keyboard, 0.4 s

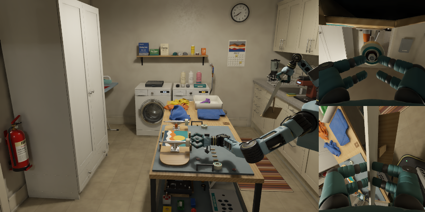R 956 327 1862, -36 90 24, 75 44 -50, 0, tips 19 -7 107, 19 5 107, -19 6 107, -19 -7 108. L 188 613 1402, -99 0 11, -11 5 -99, 19, tips 19 18 109, 19 -18 109, -19 -17 109, -19 17 109. Base. Camera 738, 0 26 96, 100 1 0

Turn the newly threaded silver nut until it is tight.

L> a1 f10 s11 i49 l5
